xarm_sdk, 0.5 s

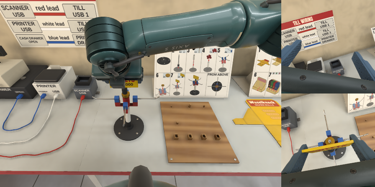R 455 54 290, 62 0 -78, 0 -100 0, 89. L 387 362 446, 98 -18 -7, -19 -88 -44, 110. Base. Head 0 42. Camera 113 0 540, 74 0 -67, 0 -100 0
right.set_servo_cartesian([455.1, 53.8, 290.0, 179.8, -38.3, 0.0])
right.set_gripper_position(689)
left.set_servo_cartesian([387.5, 362.2, 446.0, -99.1, -63.8, -92.1])
left.set_gripper_position(850)
base.move(0.0, 0.0, 0.0)
head.move(0.0, 42.0)

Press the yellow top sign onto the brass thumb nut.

right.set_servo_cartesian([481.4, 53.7, 279.7, 179.8, -37.8, 0.0])
right.set_gripper_position(612)
left.set_servo_cartesian([387.4, 362.2, 445.8, -99.1, -63.9, -92.1])
base.move(-0.1, -0.1, 0.0)
head.move(0.2, 41.9)
